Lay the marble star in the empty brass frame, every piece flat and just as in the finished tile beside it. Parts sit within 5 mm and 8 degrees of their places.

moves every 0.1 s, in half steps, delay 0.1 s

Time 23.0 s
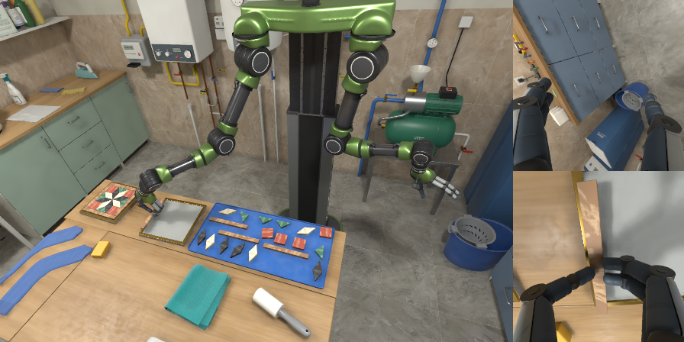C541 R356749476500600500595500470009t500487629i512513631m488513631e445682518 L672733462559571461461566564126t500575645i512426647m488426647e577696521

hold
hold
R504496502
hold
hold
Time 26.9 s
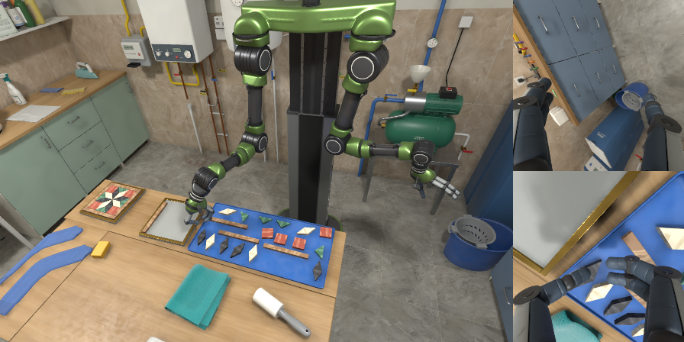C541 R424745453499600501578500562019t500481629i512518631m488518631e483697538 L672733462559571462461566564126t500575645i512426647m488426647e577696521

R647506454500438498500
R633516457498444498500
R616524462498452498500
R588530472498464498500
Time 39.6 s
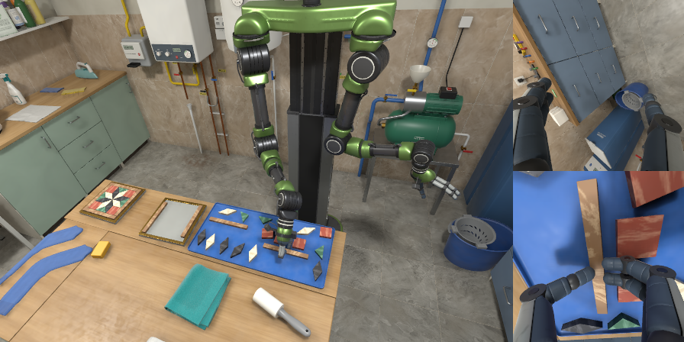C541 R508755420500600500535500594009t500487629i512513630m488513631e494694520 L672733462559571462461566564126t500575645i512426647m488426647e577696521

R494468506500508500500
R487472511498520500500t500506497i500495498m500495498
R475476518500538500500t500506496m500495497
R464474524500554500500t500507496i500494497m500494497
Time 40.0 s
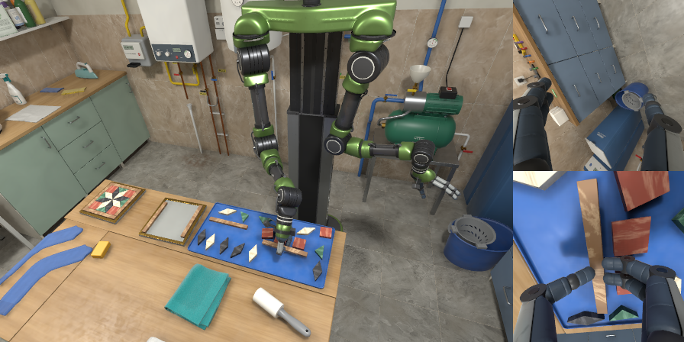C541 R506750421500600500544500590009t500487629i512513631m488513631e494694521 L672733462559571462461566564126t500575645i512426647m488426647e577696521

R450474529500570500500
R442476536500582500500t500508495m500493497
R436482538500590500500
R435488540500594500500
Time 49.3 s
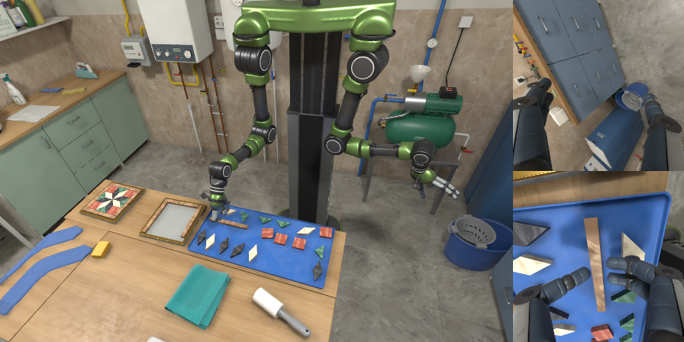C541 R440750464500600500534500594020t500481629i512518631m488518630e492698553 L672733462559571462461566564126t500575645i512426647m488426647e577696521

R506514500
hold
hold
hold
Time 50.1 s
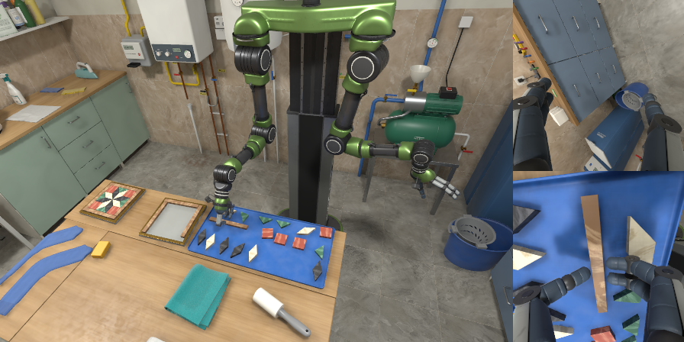C541 R444754462500600500534500594020t500481629i512518631m488518630e492698554 L672733462559571461461566564126t500575645i512426647m488426647e577696521

hold
R502508500
hold
hold
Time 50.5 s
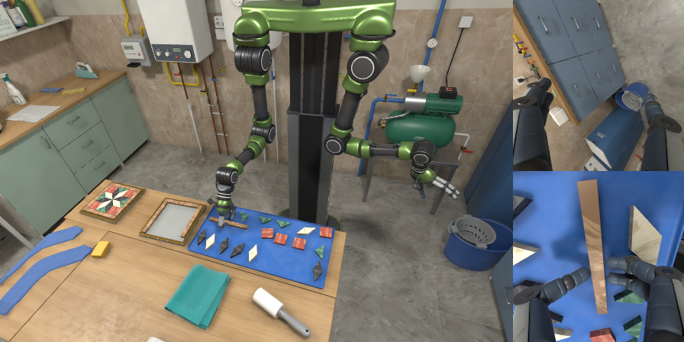C541 R446756461500600500534500594020t500481629i512518631m488518630e492697554 L672733462559571461461566564126t500575645i512426647m488426647e577696521

hold
Rt500504500i500495499m500496500
Rt500505500m500495500
Rt500505500i500495500
Rt500505500i500495500m500495500
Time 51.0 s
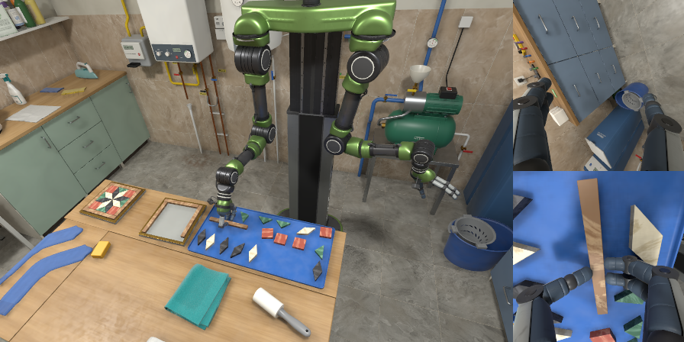C541 R446756461500600500534500594012t500485629i512514630m488514630e492697554 L672733462559571461461566564126t500575645i512426647m488426647e577696521

Rt500499500i500495500m500495500
Rt500501500i500499500m500499500
Rt500503498i500498498m500498498
Rt500505497
Rt500505498i500497498m500498498
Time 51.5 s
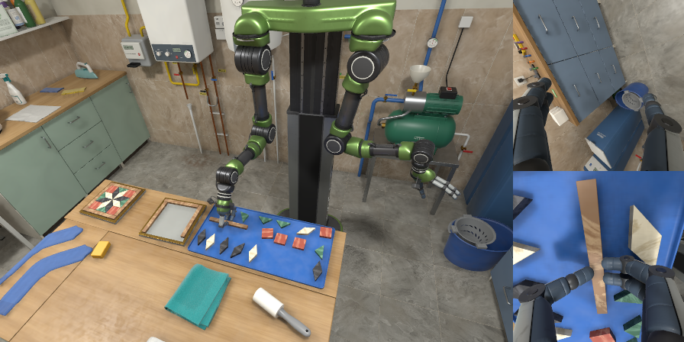C541 R446756461500600500534500594010t500486630i512513631m488513631e492697554 L672733463559571461461566564126t500575645i512426647m488426647e577696521

R500496502m500497498
R500488502t500504498i500496498m500496498
R500478502t500505498i500495498
R498466500t500506497m500495498
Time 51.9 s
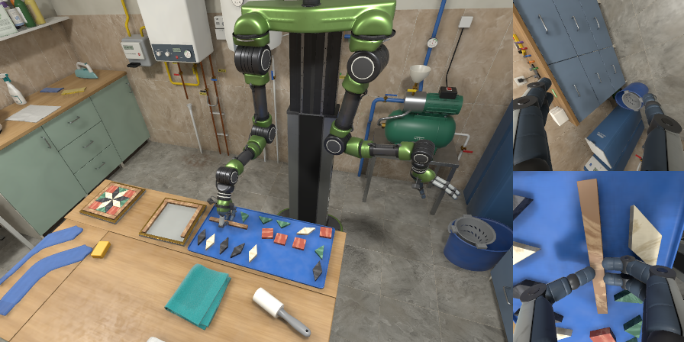C541 R446755461500600500534500594009t500487629i512513631m488513630e492698554 L672733462559571461461566564126t500575645i512426647m488426647e577696521

R488464499
R474466496t500507496i500494497
R449468491
R425468487t500508495i500493496m500494497
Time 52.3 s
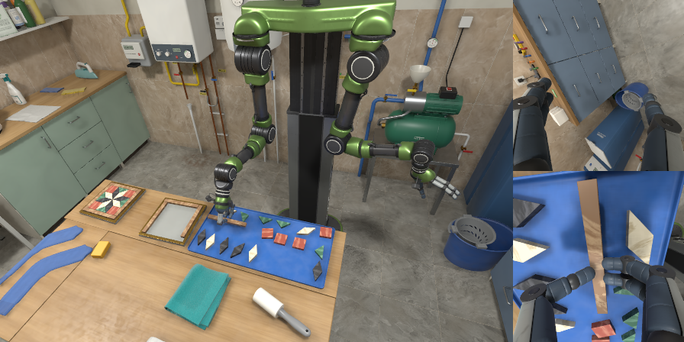C541 R444750461500600500534500594009t500487629i512513631m488513631e492698553 L672733462559571461461566564126t500575645i512426647m488426647e577696521

R396474481500498502500
R374482478
R362490475
R356494474500498500500
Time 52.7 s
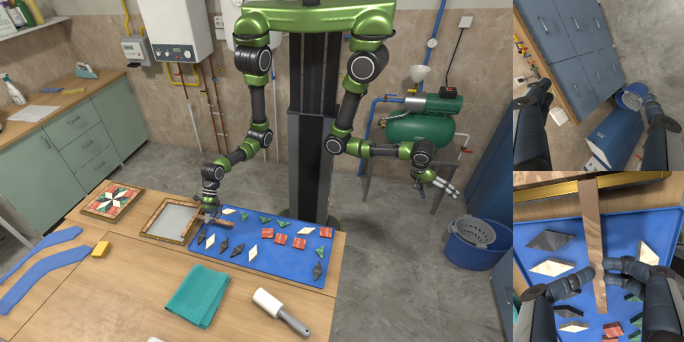C541 R430746458500600500534500594009t500487629i512513631m488513631e486698544 L672733462559571461461566564126t500575645i512426647m488426647e577696521

R356494474500498500500
R356496475500496502500
R356496475
R360498475
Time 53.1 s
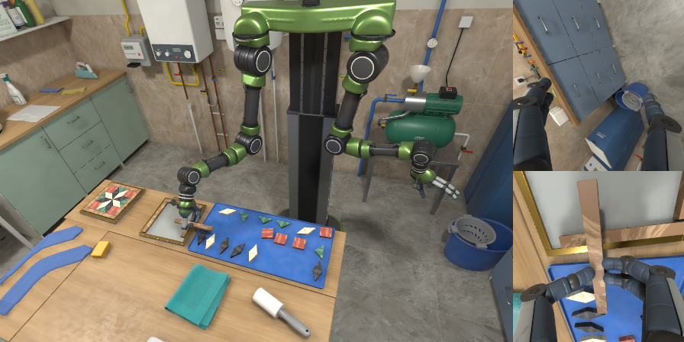C541 R403746452500600500532500595009t500487629i512513631m488513631e468694528 L672733462559571461461566564126t500575645i512426647m488426647e577696521

R370500477
R386502479500498500500
R413502486
R437500490
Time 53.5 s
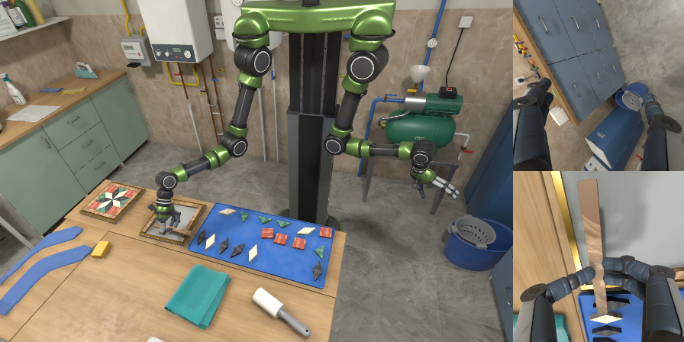C541 R384747449500600500531500595009t500487629i512513631m488513631e456688520 L672733462559571461461566564126t500575645i512426647m488426647e577696521

R466504494498500502500
R486508499
hold
hold
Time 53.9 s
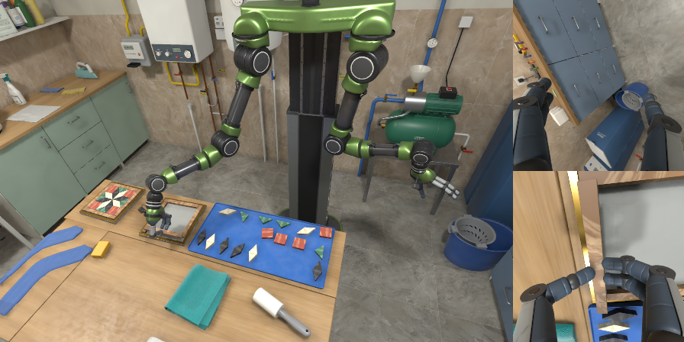C541 R376748447500600500531500595009t500487629i512513631m488513631e449684517 L672733462559571461461566564126t500575645i512426647m488426647e577696521

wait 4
R502496500
hold
hold
R502502500500498500500
R502506500
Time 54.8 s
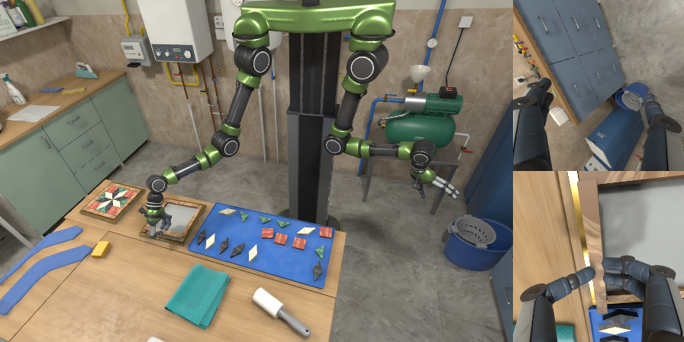C541 R376748447500600500531500595009t500487629i512513631m488513631e449684517 L672733462559571461461566564126t500575645i512426647m488426647e577696521

R502510500500498502500
R502512502
R500510504
R498508506
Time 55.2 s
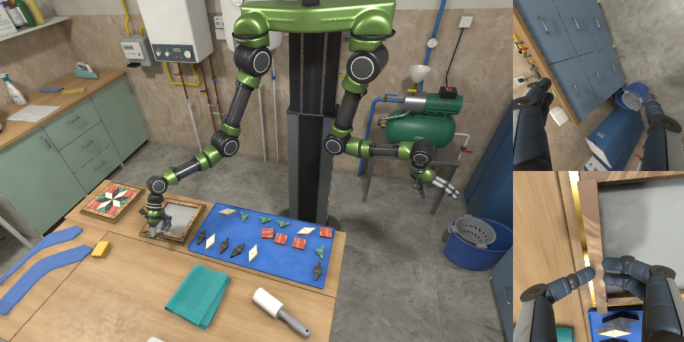C541 R376750447499600500530500595009t500487629i512513631m488513631e449684516 L672733462559571461461566564126t500575645i512426647m488426647e577696521

R498508506
R500510504
R502508502
R502506500
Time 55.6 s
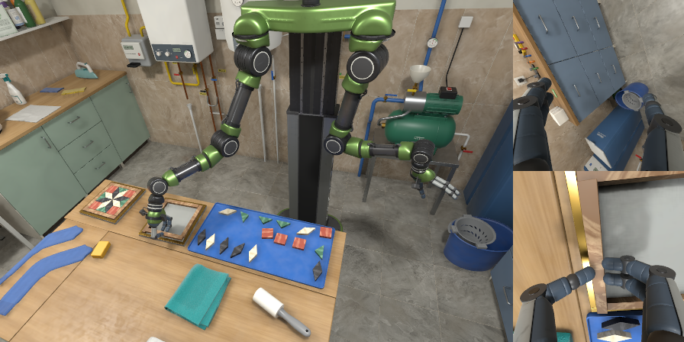C541 R375752447499600500530500595009t500487629i512513631m488513631e449684516 L672733462559571461461566564126t500575645i512426647m488426647e577696521

hold
hold
R502496500
hold
hold
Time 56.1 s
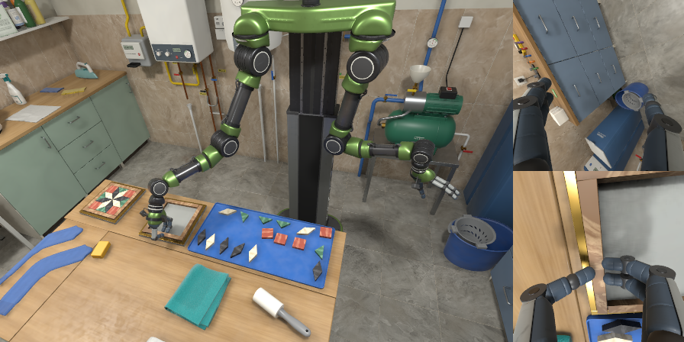C541 R375753447499600500530500595009t500487629i512513631m488513631e449684516 L672733462559571461461566564126t500575645i512426647m488426647e577696521

Rt500505498i500497499m500497499
R502492502t500501500i500499500m500499500
R502486502t500498500i500502500m500502500
R504478502500498500500t500497500i500503500m500503500
R516476501500496500500t500493500i500506500m500506500
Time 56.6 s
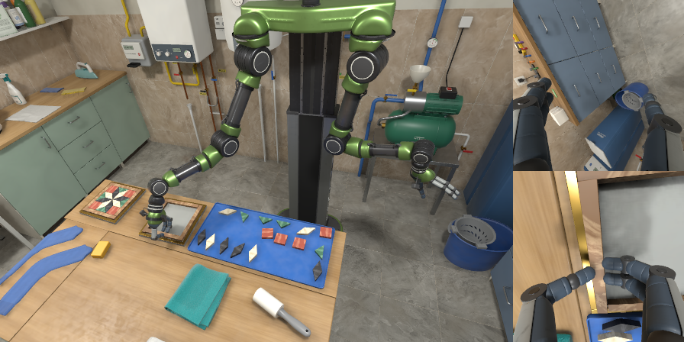C541 R375752447499600500530500595009t500487629i512513631m488513631e449684516 L672733462559571461461566564126t500575645i512426647m488426647e577696521

R534476498500490500500t500486500i500513500m500513500
R564474494500482500500t500483500i500516500m500516500
R592472490500474500500
R623476484500464500500
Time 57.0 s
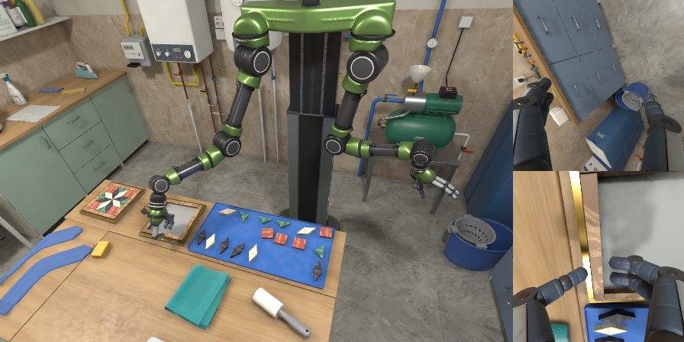C541 R380749447499600500525500597033t500474630i512524631m488524631e452686518 L672733462559571461461566564126t500575645i512426647m488426647e577696521

R645484482500458498500
R659492481500452498500
R665496481500452498500
R665500481500450498500
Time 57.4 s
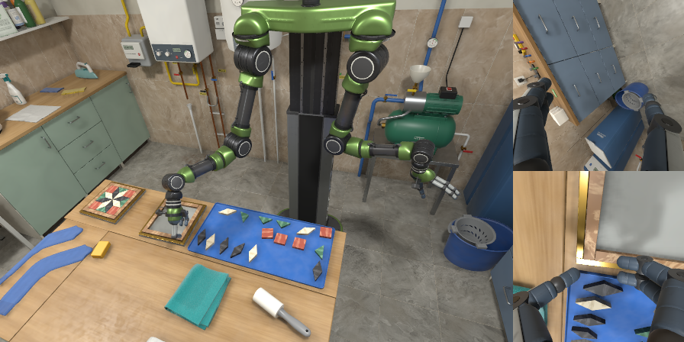C541 R401746444499600500504500600047t500467630i512531631m488532631e464691522 L672733462559571462461566564126t500575645i512426647m488426647e577696521

R667500481500450498500
R665500481500452498500
R665500481500452498500
R665500481500452498500
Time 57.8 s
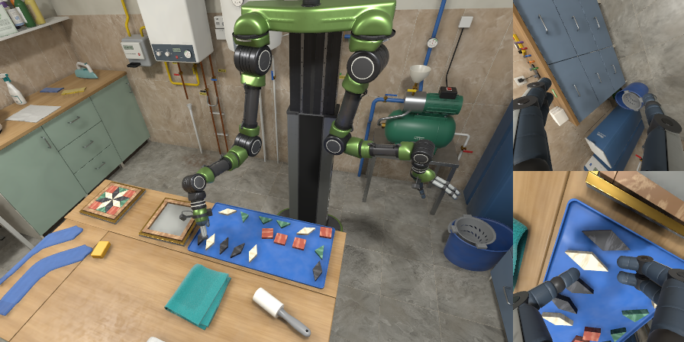C541 R428746440499600500476500597047t500467630i512532631m488532631e475695528 L672733462559571462461566564126t500575645i512426647m488426647e577696521

R665498479500450498500
R665498479500450500500
R665498481500450500500
R665500481500452498500
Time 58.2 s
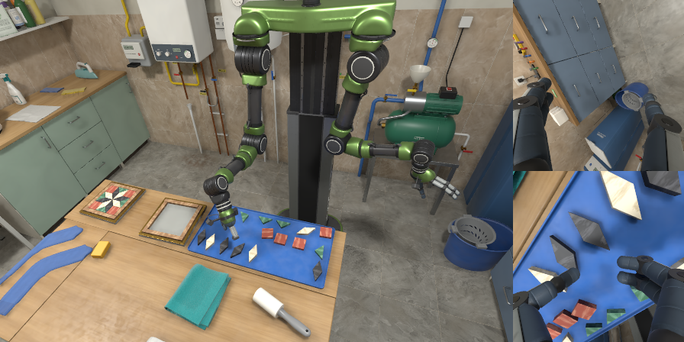C541 R456745437499600500450500586047t500467630i512532631m488532631e481696531 L672733462559571462461566564126t500575645i512426647m488426647e577696521

R665500481500452498500
R665500481500452498500
R665498479500452498500
R663500479500452498500
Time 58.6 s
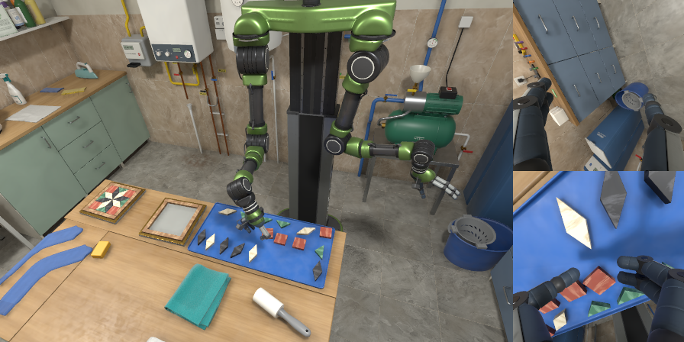C541 R486746433499600500426499567047t500467630i512532631m488532631e486696529 L672733462559571462461566564126t500575645i512426647m488426647e577696521

R661504479500452498500
R647514482500456498500
R627524486500462498500
R596530490500472498500
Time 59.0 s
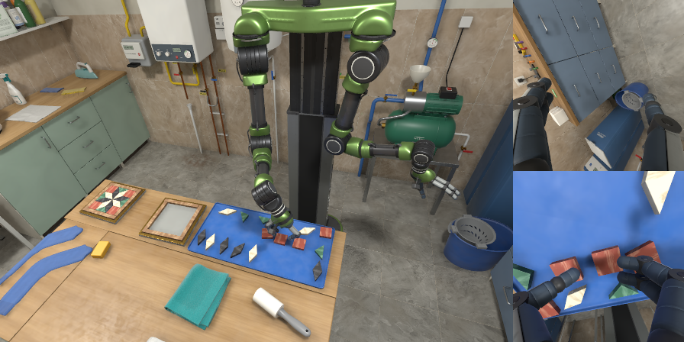C541 R512747429499600500411499545047t500467630i512532631m488532631e490695523 L672733462559571462461566564126t500575645i512426647m488426647e577696521

R566528494500480498500
R536524498
R516520501
R504514502
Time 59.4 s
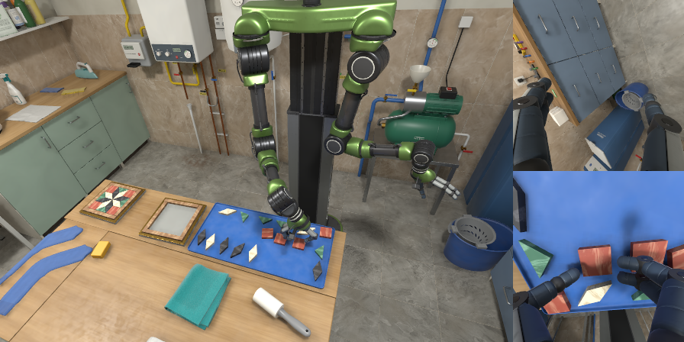C541 R522751428499600500406499535047t500467630i512532631m488532631e492694520 L672733462559571462461566564126t500575645i512426647m488426647e577696521

hold
hold
hold
hold
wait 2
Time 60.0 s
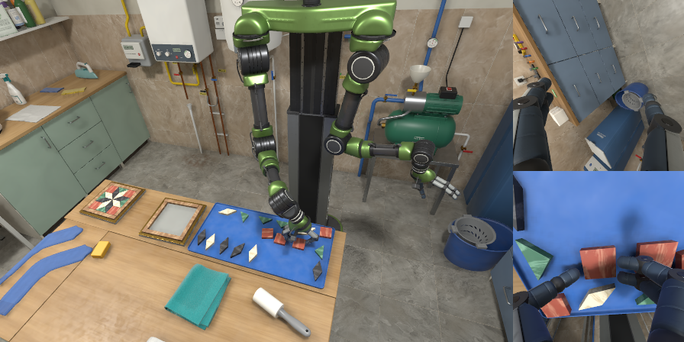C541 R523753428500600500406500534047t500467630i512532631m488532631e493694519 L672733462559571462461566564126t500575645i512426647m488426647e577696521

R496500502
hold
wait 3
R498500502
R496502500
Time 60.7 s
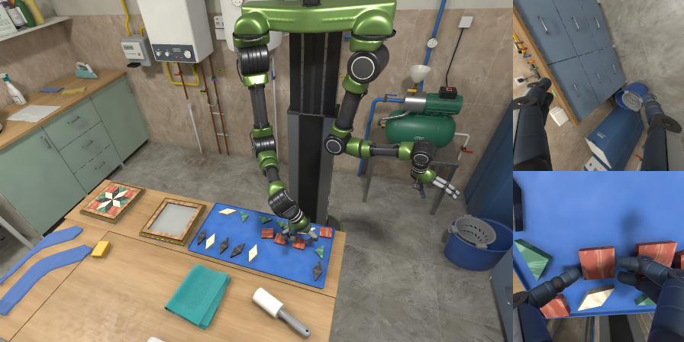C541 R523753428500600500406500534047t500467630i512532631m488532631e493694519 L672733462559571462461566564126t500575645i512426647m488426647e577696521

R496510500
R496514500
R498514502
hold
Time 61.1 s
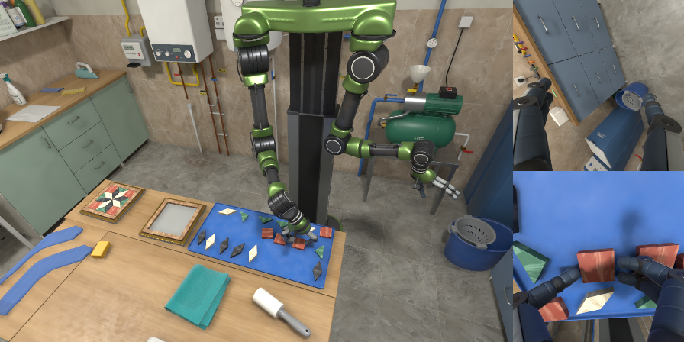C541 R522755428500600500406500534047t500467630i512532631m488532631e492694519 L672733462559571462461566564126t500575645i512426647m488426647e577696521

hold
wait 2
Rt500505500i500496500m500496500
hold
Rt500505500i500496500m500495500
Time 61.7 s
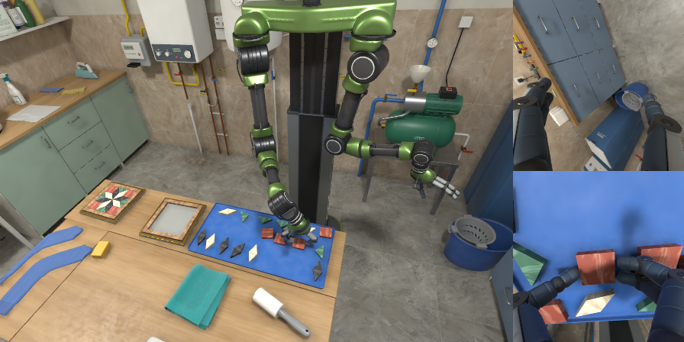C541 R522756428500600500406500534046t500468630i512531631m488531631e492694519 L672733462559571462461566564126t500575645i512426647m488426647e577696521

Rt500499500m500498500
Rt500503499i500497499m500498499
Rt500504498m500498498
R500496502i500497499m500497499
R500492502t500504499i500497499
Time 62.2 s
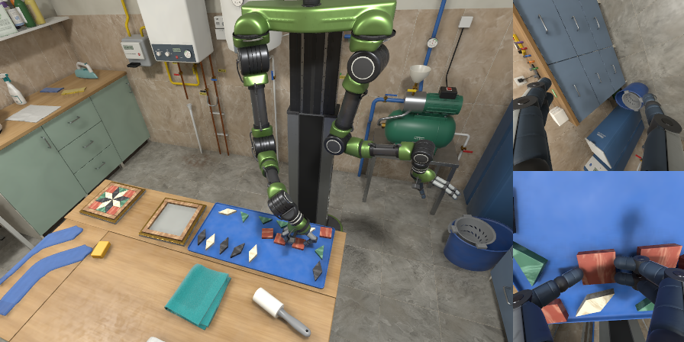C541 R522756428500600500406500534037t500473628i512527631m488528630e492694519 L672733462559571461461566564126t500575645i512426647m488426647e577696521

R500484502
R500472502t500503499i500497499m500497499
R492464503t500504499i500496499m500496499
R478464505t500505499
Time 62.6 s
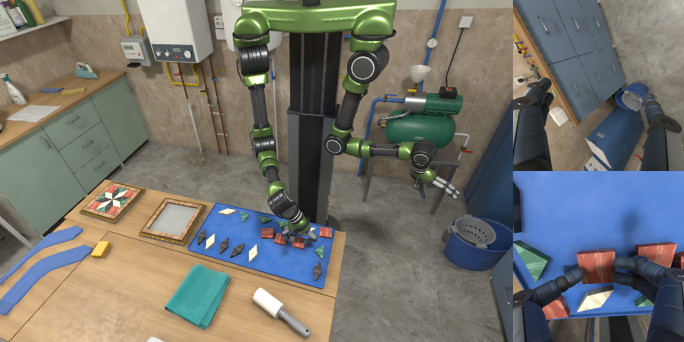C541 R522752428500600500406500534036t500473629i512527631m488527630e492694520 L672733462559571462461566564126t500575645i512426647m488426647e577696521

R455468511500498500500t500506498i500495499m500495499
R427468517t500507497i500495498
R395472521t500508497i500494498m500494498
R367478525
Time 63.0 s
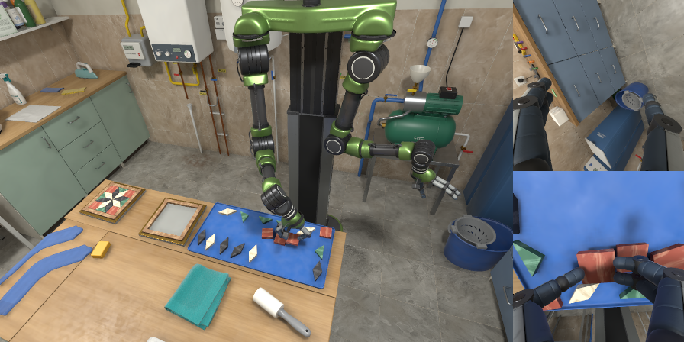C541 R514748429500600500406500534036t500473629i512527631m488527631e491694521 L673733462559571462461566564126t500575645i512426647m488426647e577696521

R350486530
R342494533500498502500t500509496i500493498m500493498
R338496533
R338498531
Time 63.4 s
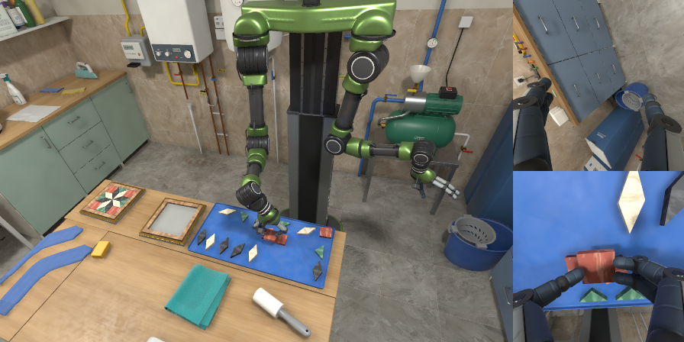C541 R490746434500600500406500533036t500473629i512527631m488527631e486695525 L672733462559571461461566564126t500575645i512426647m488426647e577696521

R338500531
R338500531502498500500
R336500533
R336498533500498502500
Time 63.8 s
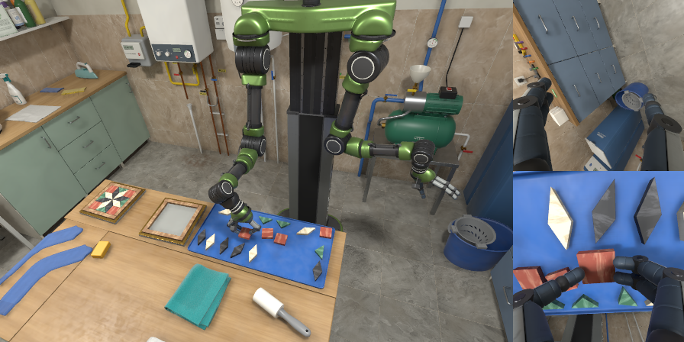C541 R460746439501600500405501532036t500473629i512527631m488527631e478694524 L672733462559571461461566564126t500575645i512426647m488426647e577696521

R338498533500498502500
R338498531
R338498531
R338498533502498502500
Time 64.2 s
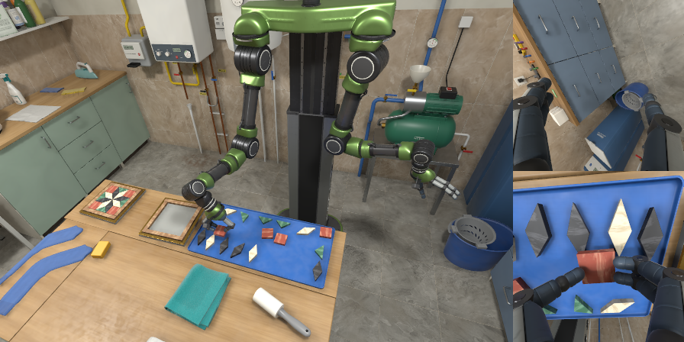C541 R437746443501600500405501531036t500473629i512527631m488527631e471693520 L672733462559571461461566564126t500575645i512426647m488426647e577696521

R338498533
R338496531500498502500
R346500530
R362502527
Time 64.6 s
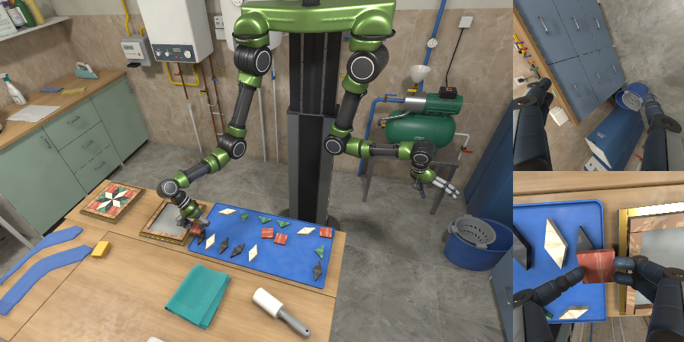C541 R407746449501600500405501530036t500473629i512527631m488527631e452684513 L672733462559571461461566564126t500575645i512426647m488426647e577696521

R387506524500498502500
R417506518
R447508514
R472510508
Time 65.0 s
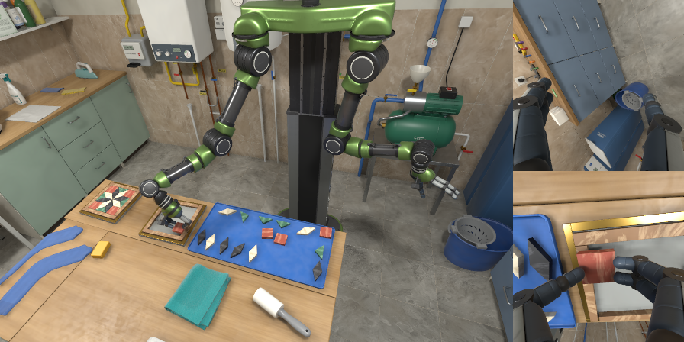C541 R392747452500600500405500530036t500473629i512527631m488527631e442677510 L672733462559571461461566564126t500575645i512426647m488426647e577696521

R490508503
R500506502
hold
hold
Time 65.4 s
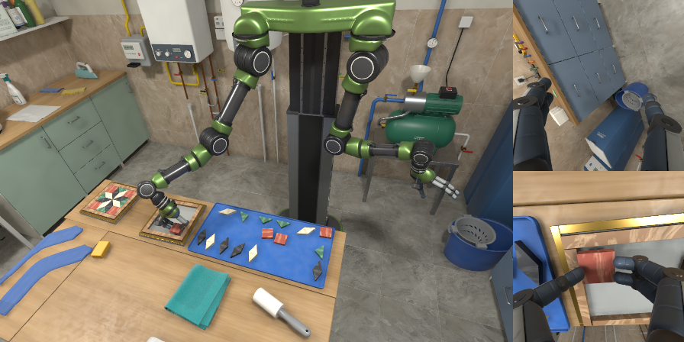C541 R389749452500600500404500530036t500473629i512527631m488527631e439675509 L672733462559571461461566564126t500575645i512426647m488426647e577696521

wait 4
R504496500
hold
hold
hold
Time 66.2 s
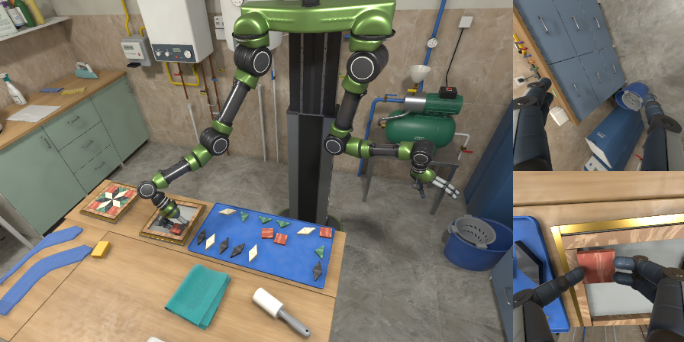C541 R389749452500600500404500530036t500473629i512527631m488527631e440675509 L672733462559571461461566564126t500575645i512426647m488426647e577696521

hold
R502500502
R502502502
R502506502
R502510500
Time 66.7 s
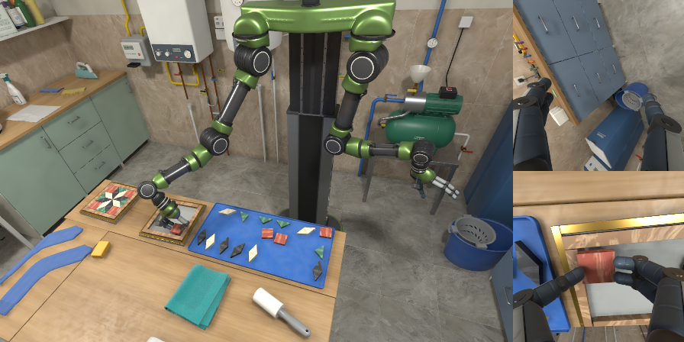C541 R390749452500600500404500530036t500473629i512527631m488527631e440675509 L672733462559571461461566564126t500575645i512426647m488426647e577696521

R502512500
R502512500
R504508500
R504504498
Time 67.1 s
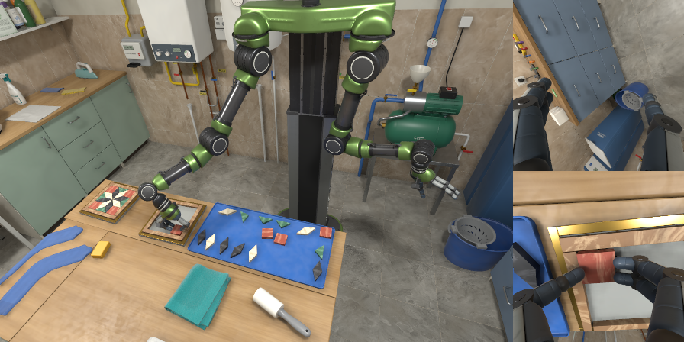C541 R390752452500600500404500530036t500473629i512527631m488527631e439674508 L672733462559571461461566564126t500575645i512426647m488426647e577696521

hold
R504498500
hold
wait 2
Rt500505498i500496499m500496499
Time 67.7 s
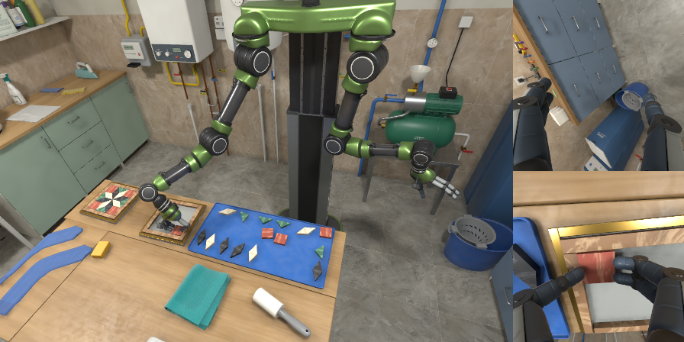C541 R390752451500600500404500530036t500473629i512527631m488527631e439674508 L672733462559571461461566564126t500575645i512426647m488426647e577696521

R502494502t500499500i500499500m500499500
R502486502t500498500i500502500m500502500
R504478502t500497500i500503500m500503500
R516476499t500497500
R534476494
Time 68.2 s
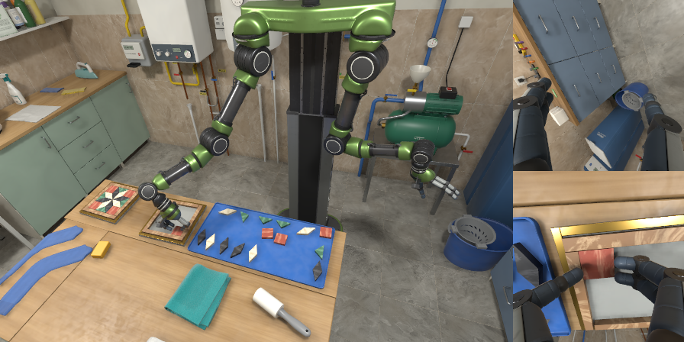C541 R390750451500600500405500530040t500471629i512529631m488529631e440675509 L672733462559571461461566564126t500575645i512426647m488426647e577696521

R561476488i500501499
R589476482
R617480476500498498500
R638486471
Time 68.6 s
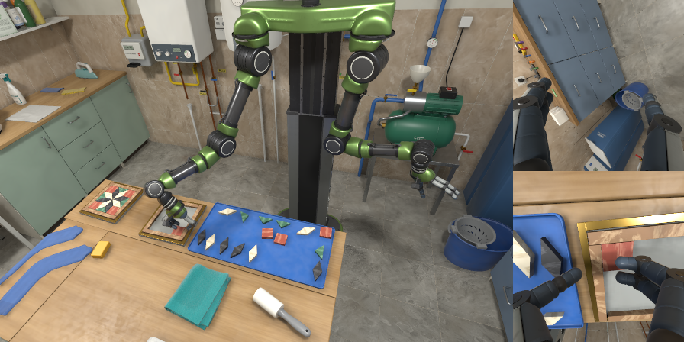C541 R403746448500600500404500529043t500470629i512530631m488530631e450682512 L672733462559571462461566564126t500575645i512426647m488426647e577696521

R650494468
R656498468
R656498468500500500500
R656498468
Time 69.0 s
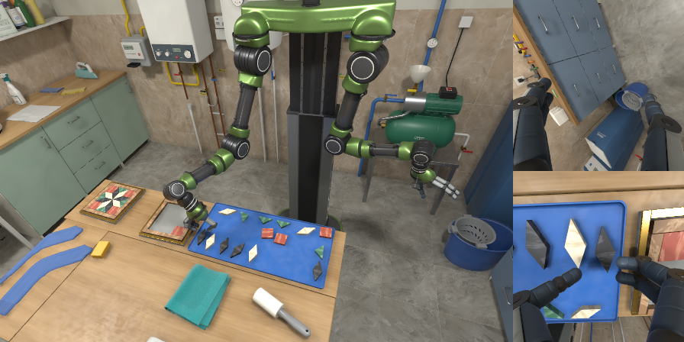C541 R424746443500600500404500529043t500470629i512530631m488530631e461688515 L672733462559571462461566564126t500575645i512426647m488426647e577696521

R656498468
R656500468
R656500468
R656500466
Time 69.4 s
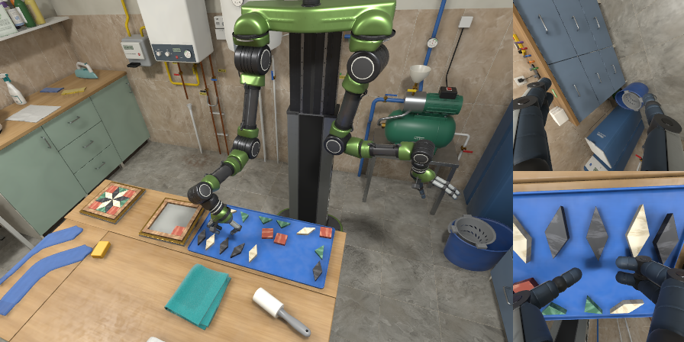C541 R450746438499600501404499529043t500470629i512530631m488530631e472692519 L672733462559571462461566564126t500575645i512426647m488426647e577696521

R656498466
R656498468498498498500
R654498468
R654498468
